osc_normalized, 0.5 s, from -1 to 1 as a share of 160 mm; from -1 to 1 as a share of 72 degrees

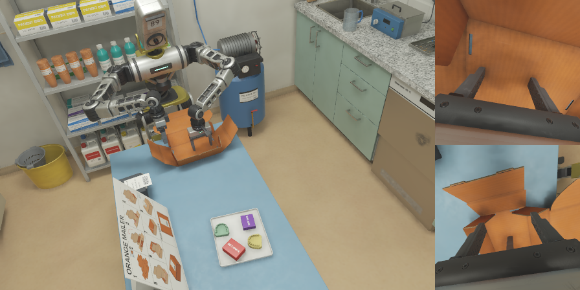R 432 -119 133, 2 -1 -100, -100 5 -2, 82. L 464 53 15, 0 0 -100, -5 -100 0, 80. Base. Camera 1748 -256 1165, -72 22 -66, 38 92 -11

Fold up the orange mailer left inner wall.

[-0.009, 0.074, -0.109, -0.002, -0.005, -0.004, -0.91, 0.000, 0.000, 0.000, 0.000, 0.000, 0.000, -0.45, 0.000, 0.000, 0.000]
